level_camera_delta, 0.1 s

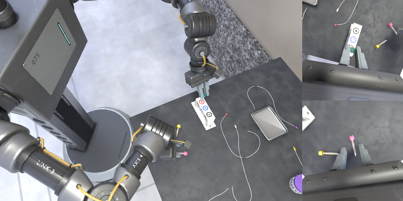R 50 909 230, 38 93 -2, -5 0 -100, 32. L 161 830 434, 20 90 -38, -88 0 -47, 14. Camera 969, -5 90 44, 100 6 0

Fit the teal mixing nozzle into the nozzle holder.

R500500500 L500512500500500500486
